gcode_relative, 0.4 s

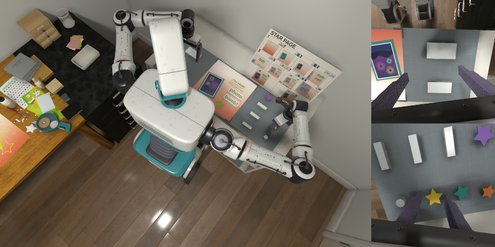R 380 -463 43, 0 0 -100, 89 -45 0, 53. L 444 168 151, 0 0 -100, -4 100 0, 128. Base. Camera -201 -217 1152, 27 16 -95, 53 -85 1

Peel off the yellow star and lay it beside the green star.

T1 G91 G1 X-0.2 Y0.0 Z6.0 A0.0 B0.0 C0.0 S37.7
